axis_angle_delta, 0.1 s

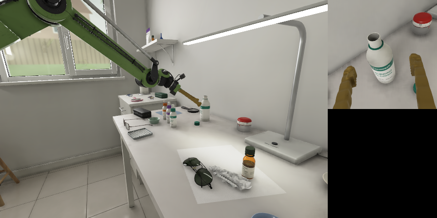R 872 -651 116, 21 -78 -58, -97 -26 -1, 96. Camera -12 -766 293, 91 34 -24, 34 -94 -4

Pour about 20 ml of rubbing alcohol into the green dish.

position: 0.8 -2.7 -2.4; rotation: -0.48 -0.75 0.45 0.1
